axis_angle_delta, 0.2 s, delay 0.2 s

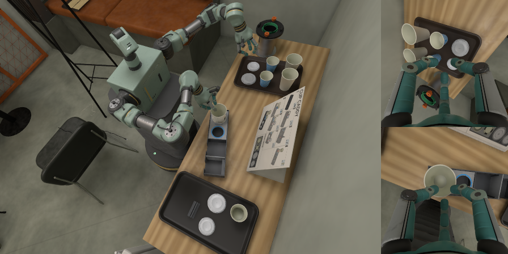R 419 46 185, 41 12 -90, -5 -99 -15, 28, tips 0 -22 147, 19 11 146, -19 11 146. L 485 412 261, 41 4 -91, -58 -76 -30, 30, tips 0 23 147, 20 -11 146, -20 -12 146. Base. Camera 706 -468 1130, -32 33 -89, 88 45 -15

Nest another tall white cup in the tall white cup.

right position: 2.3 -10.9 0.9; rotation: -0.96 0.04 0.28 3.1; gripper: 2.8; thumb: 0.0 0.0 0.0; index: 0.0 0.0 0.0; middle: 0.0 0.0 0.0
left position: 10.0 -0.5 -3.0; rotation: 0.62 -0.02 -0.78 11.1; thumb: 0.0 0.0 0.0; index: 0.0 0.0 0.0; middle: 0.0 0.0 0.0
base: 0.0 0.0 0.0
